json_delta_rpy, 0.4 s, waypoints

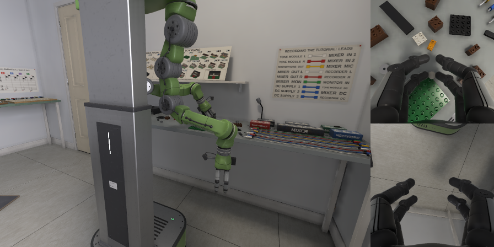R 36 -436 659, 0 0 -100, 98 22 0, 60, tips 18 -38 147, 18 38 147, -18 38 147, -18 -38 147. L 490 -241 849, 42 -39 -82, -67 -74 0, 9, tips 18 13 147, 18 -13 147, -18 -14 147, -18 14 147. Base. Camera -653 -575 1107, 88 41 -24, 43 -90 2

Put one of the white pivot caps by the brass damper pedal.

{"right": {"position": {"x": -0.1, "y": 0.1, "z": 0.2}, "rotation": {"roll": -0.1, "pitch": 0.0, "yaw": 0.0}, "thumb": {"thumb_x": 0.0, "thumb_y": -0.4, "thumb_z": 0.0}, "index": {"index_x": 0.0, "index_y": 0.4, "index_z": 0.0}, "middle": {"middle_x": 0.0, "middle_y": 0.4, "middle_z": 0.0}, "ring": {"ring_x": 0.0, "ring_y": -0.4, "ring_z": 0.0}}, "left": {"position": {"x": 16.3, "y": 95.6, "z": 7.3}, "rotation": {"roll": 0.4, "pitch": 0.0, "yaw": 13.1}, "grip": 0.08, "thumb": {"thumb_x": 0.0, "thumb_y": 0.1, "thumb_z": 0.0}, "index": {"index_x": 0.0, "index_y": -0.2, "index_z": -0.1}, "middle": {"middle_x": 0.0, "middle_y": 4.3, "middle_z": -2.5}, "ring": {"ring_x": 0.0, "ring_y": -3.7, "ring_z": -1.3}}, "base": {"forward": 0.0, "left": 0.1, "turn_left": 0.0}}
